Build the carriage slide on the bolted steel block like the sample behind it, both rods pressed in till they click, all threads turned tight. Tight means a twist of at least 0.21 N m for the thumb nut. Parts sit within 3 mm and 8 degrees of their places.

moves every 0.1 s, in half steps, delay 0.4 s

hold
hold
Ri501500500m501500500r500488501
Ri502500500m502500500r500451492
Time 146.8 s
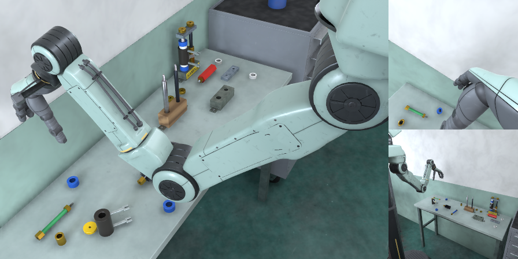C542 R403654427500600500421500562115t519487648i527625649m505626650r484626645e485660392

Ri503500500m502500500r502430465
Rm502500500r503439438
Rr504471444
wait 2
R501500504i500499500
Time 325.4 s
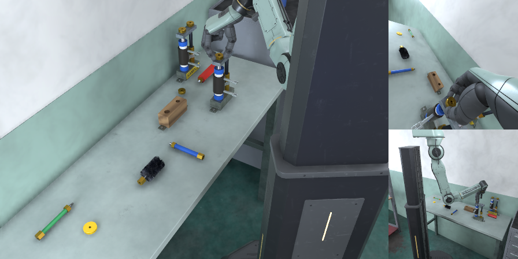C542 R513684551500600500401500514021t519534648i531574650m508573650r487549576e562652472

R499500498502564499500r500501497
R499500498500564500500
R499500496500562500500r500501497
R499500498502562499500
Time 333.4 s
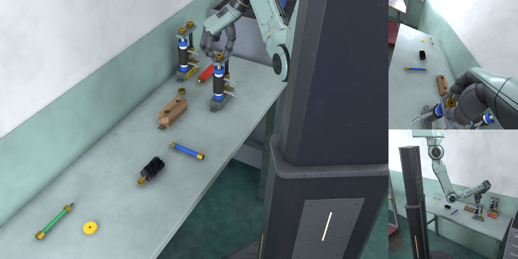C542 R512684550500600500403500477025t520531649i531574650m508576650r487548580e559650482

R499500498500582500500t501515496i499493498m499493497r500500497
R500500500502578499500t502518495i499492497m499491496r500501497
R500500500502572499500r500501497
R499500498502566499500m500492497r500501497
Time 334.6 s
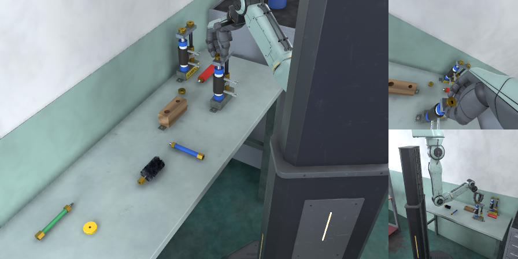C542 R513684550500600500457500590021t519535649i531574649m508575650r487550568e566655452

R498500501499568498500
R497500499499576498500
R497500499499578498500t502514496i499494498m500493497
R498500501497574499500t501505499i500498499m500497499
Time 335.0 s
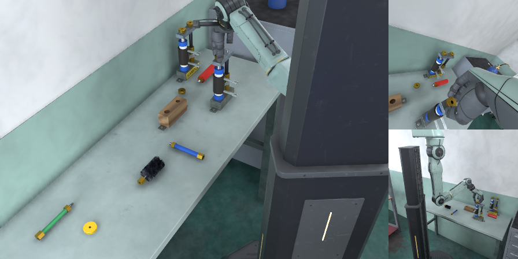C542 R513684550500600500497500600021t519535648i531574649m508575650r487552567e564655454

R498498501497566499500t500499500i500501500m499500500
R497498499497540499500m500501500
R499500498497514499500t500499500i500501500
Ri500501500m500500499
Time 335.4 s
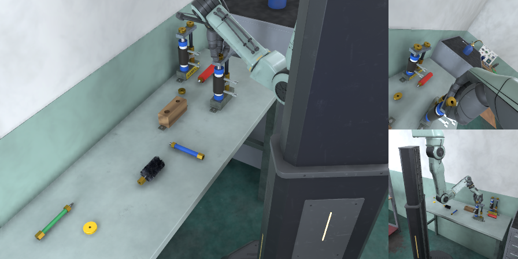C542 R513684550500600501556500583021t519535648i531575649m508575650r487552567e556653463

Rt500497500i500503500m500502500
R500500500m500502500
R498500501500486500500i500503500m500502500
R500500500500450500500t501500500i500501500m500502500r500499503
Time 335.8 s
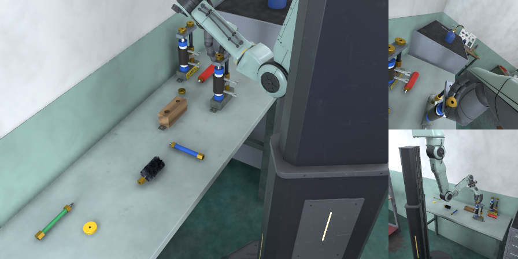C542 R513684550500600500579500562025t519533649i531576649m508577650r487552567e549652469

R502500499500422500500i500501500m500502500r500499506
R503500497500416500500r500499506
R501500497501420502500r500499506
R500500500501424502500i500501500r500498505
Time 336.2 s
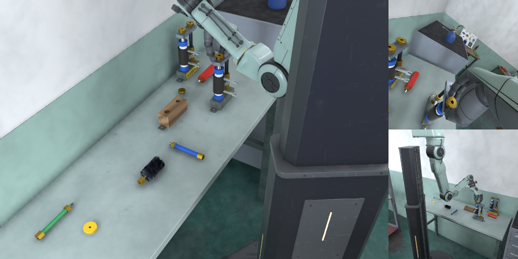C542 R512684550500600500576500565030t518530649i531579649m508579650r487552567e550652469

R498500501503432501500r500498505
R500500500503436501500
R502500499501436502500r500499502
R502500499501438502500
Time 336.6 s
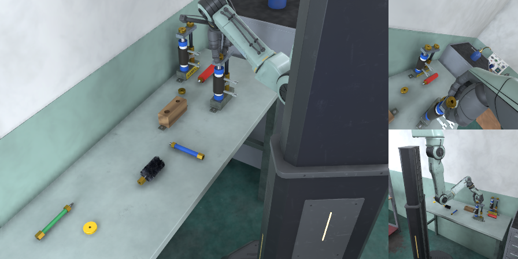C542 R513684550500600499527501596031t519531649i531580649m508581650r487551574e561654458

R500500500500440500500r500500501
R500500500500440500500
R501500502498438501500
R501500502498436501500
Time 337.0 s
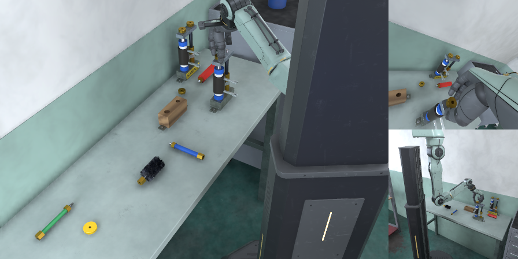C542 R512684550501600500482500598031t519531649i531581649m508581650r487549579e566655452

R500500500501434502500
R500500500500430500500
R500500500498426501500
R501500502498422501500
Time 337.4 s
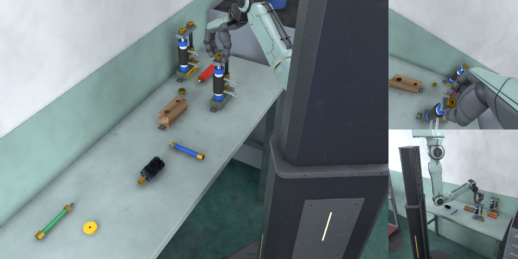C542 R513684550501600500435500576031t519531649i531581649m508581650r487548580e565654455

R501500502499416498500
R501500502499414498500t500502500i500499500m500498500
R500500500497430499500t500505500i500496500m500495500
R500498500497452499500m500495500
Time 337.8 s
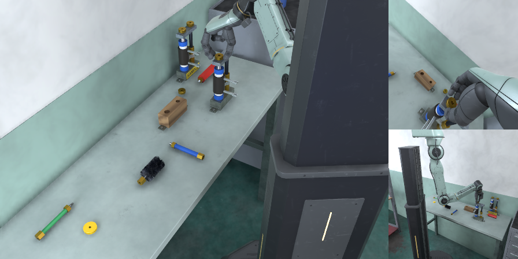C542 R512684550500600500405500532031t519531649i531581649m508581650r487548580e563654466

R499498498497474499500t500499500i500496500m500495500
Rt500499500i500496501m500495500
R499500498500500500500m500499500
Ri499495500
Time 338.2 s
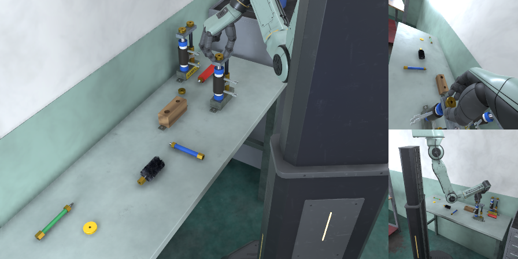C542 R513684551500600501404500473028t519532649i531580650m508579650r487548580e559650482

R500500500500510500500i499493500
R500502500499542498500t501510498i499495498m500495498r500500499
R502502499500576500500t502522494i498490496m500489496r500500497
R502500499500588500500t503532489i497486494m499485494r500500496
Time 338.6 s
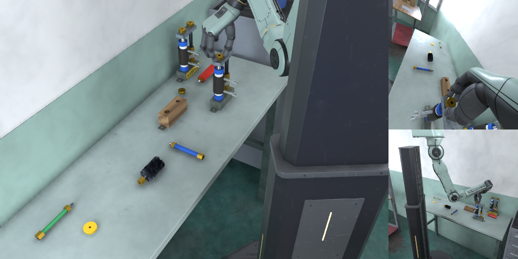C542 R512684550500600500407500462024t520531649i531575651m508574650r487548580e558648486

R502498499500582500500t504534488i497484494m499485493
R500498500503550501500m499484493r500500497
R500498500503518501500t505532489r500500497
Rr500500497
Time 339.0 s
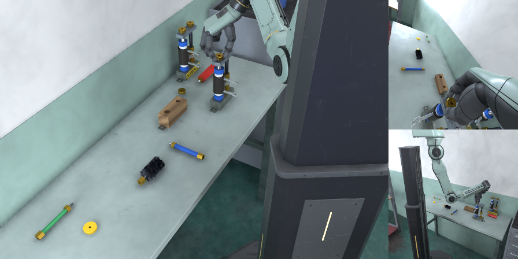C542 R512684550500600500400500492021t519533649i531573650m508573650r487548579e560651478

Rt504525492i498487496m499487495r500501497
R500498500500506500500t504523493i498488496m499489495r500501497
R500500500500532500500r500501497
R500500500500558500500r500501497
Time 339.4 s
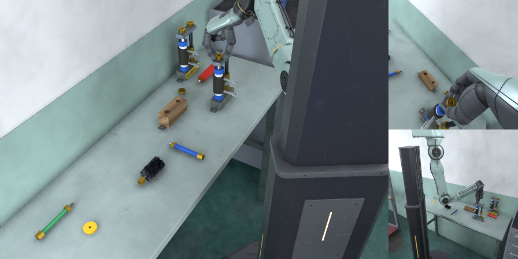C542 R513684550500600500405500531019t518535648i531573650m508573650r487549574e563653466

R499498498502568499500t503525492m500488495
R499500498502566499500t504528491i497486495m500487495r500501498
R500500500500564500500t504531489i497484494m499485493r500502499
R500498500500546500500t505532488m499484492
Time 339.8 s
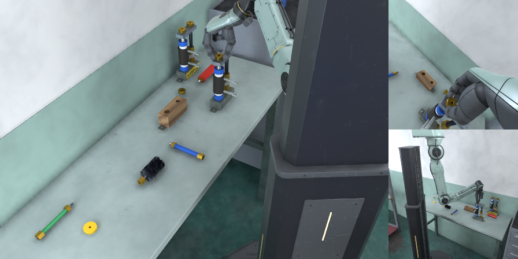C542 R513684550500600500409500541020t519534649i531573650m508573650r487550570e563654464

R500498500502520499500
Rt505528491i498485495m500486494r500500499
Rt504524493i498487496m500488495
Rt505528491i497486495m499486494
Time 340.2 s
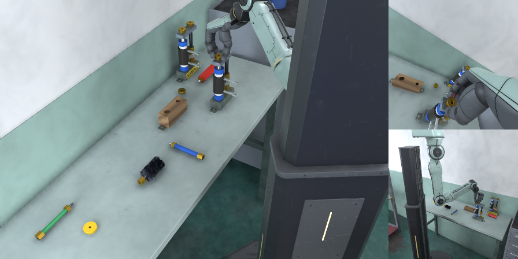C542 R513684550500600500440500580020t519535648i531573650m508574650r487551568e565655454

R499498498500516500500t505532488i496484494m499484493
R499500498500542500500t504525492i497487495m499488495
R500500500500558500500t504523493i498488496m500489495
R500498500500562500500t505526491i498487495m500487494
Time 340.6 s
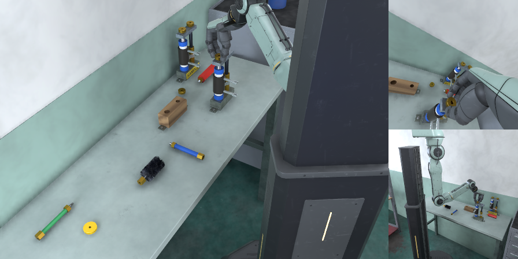C542 R513684551500600500447499585020t519534649i532573650m508573650r487552567e566655453

R500498500499564498500t505524492
R500500500499564498500t506526492
R500498500500544500500t508529490i497486495m499484493
R501498497t510532488i497485494m499483492
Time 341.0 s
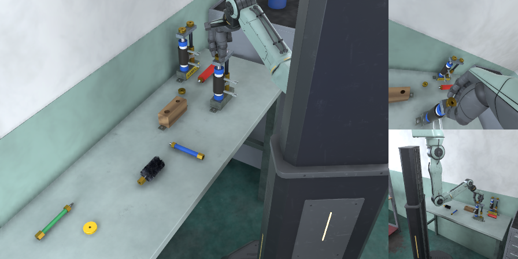C542 R513684550500600500477500597020t518535648i531573650m507574650r487552567e566655452

Rm499482492
Rt511532489
R502498499500502500500
R502498499498518501500
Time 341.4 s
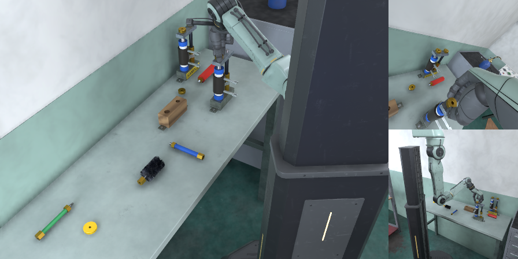C542 R512684551500600501513500599019t515535648i531572650m508575650r487552567e563654455

R501498497498538501500t512532488
R501498497500532500500
R501498497499514498500
Rt514532488m499481491
